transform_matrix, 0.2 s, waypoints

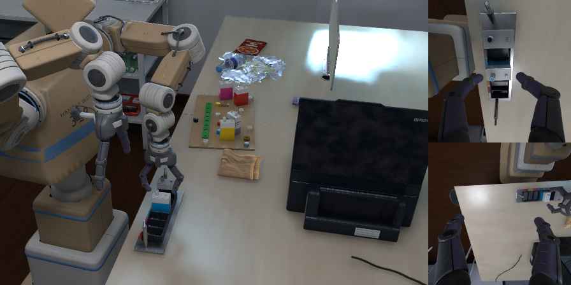R 281 -248 385, 0 0 -100, 0 100 0, 126, tips 0 -74 146, 0 74 147. L 287 28 111, 0 0 -100, 99 13 0, 61, tips 0 39 146, 0 -39 147. Base. Camera 741 -1147 1094, -20 81 -55, 97 26 2
right matrix: -1.000 -0.001 -0.003 0.281 -0.001 1.000 0.002 -0.248 0.003 0.002 -1.000 0.385; gripper: 0.126; thumb: 0.000 -0.074 0.146; index: 0.000 0.074 0.147
left matrix: -0.125 0.992 -0.004 0.287 0.992 0.125 -0.003 0.028 -0.002 -0.004 -1.000 0.111; gripper: 0.061; thumb: 0.000 0.039 0.146; index: 0.000 -0.039 0.147
base: 0.000 0.000 0.000

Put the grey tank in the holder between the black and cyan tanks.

right matrix: -1.000 -0.001 -0.001 0.281 -0.001 1.000 0.001 -0.249 0.001 0.001 -1.000 0.385
left matrix: -0.227 0.974 -0.005 0.293 0.974 0.227 -0.002 0.066 -0.001 -0.006 -1.000 0.136; gripper: 0.064; thumb: 0.000 0.040 0.146; index: 0.000 -0.040 0.147
